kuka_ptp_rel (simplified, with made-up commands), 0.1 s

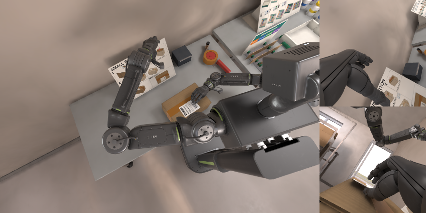R joints 32 25 -75 90 -38 55 81, 270 97 148, -46 70 -55, -14 55 82, 19, tips 12 22 104, 18 54 106, 3 53 105, -11 53 102, -23 55 92. L joints 126 85 -106 124 92 -49 14, 477 270 461, 30 -17 -94, -81 47 -34, 81, tips 13 10 103, 18 -89 104, 4 -89 105, -11 -90 102, -24 -88 86. Torso joints 810. Base. Camera 0 348 1061, 33 -2 -95, -29 -95 -8

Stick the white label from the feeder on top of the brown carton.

R: PTP_REL {A1 0.03, A2 0.61, A3 0.18, A4 0.29, A5 0.20, A6 0.35, A7 -0.02}
R: GRIP(22.0)
L: PTP_REL {A1 0.00, A2 0.04, A3 0.00, A4 -0.01, A5 0.04, A6 0.00, A7 -0.06}
